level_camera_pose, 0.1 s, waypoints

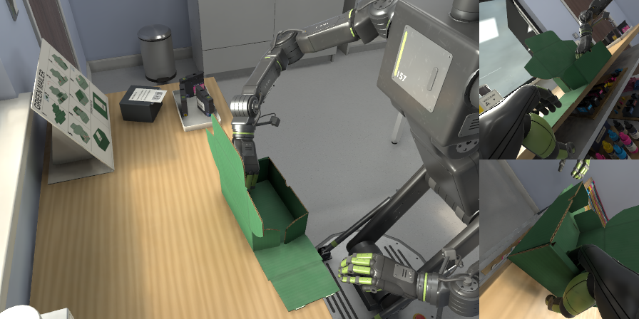R -10 820 814, -33 94 -8, 34 4 -94, 41, tips 15 18 124, 21 74 125, 4 75 125, -12 76 121, -28 77 109. L 258 827 520, -59 77 25, 70 64 -31, 64, tips 15 -8 124, 21 -86 125, 4 -86 125, -12 -87 121, -28 -89 109. Base. Camera 1641, -1 66 75, 100 1 0
R498705454467594492534504406041t500500500i500500500m500500500r500500500l500500500 L564707380441577525570564469064t500500500i500500500m500500500r500500500l500500500 B500500500

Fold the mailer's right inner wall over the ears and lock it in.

R498707454466594493534505406047t500501500i501512500m500499500r500499500 L569725385424558531553582477064i501500500m500501500
